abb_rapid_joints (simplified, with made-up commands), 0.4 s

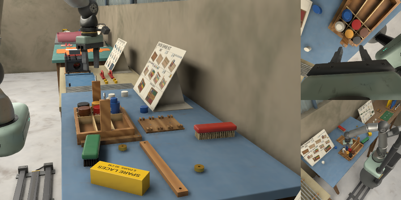R joints -30 7 -1 118 0 55 75, 388 195 219, 0 0 -100, -71 -70 0, 53. Torso joints 518. Base. Camera 286 -1065 441, 26 92 -28, 96 -27 0
MoveAbsJ [-30.1,7.1,-0.9,118.5,0.0,54.5,74.7], v10, fine, tool0;
g_MoveTo 52.6;
Set_torso [517.8];
Set_base [0.0,0.0,0.0];

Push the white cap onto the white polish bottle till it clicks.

MoveAbsJ [-33.7,20.3,1.0,104.0,-0.4,55.6,80.4], v300, fine, tool0;
Set_base [0.0,0.1,0.0];
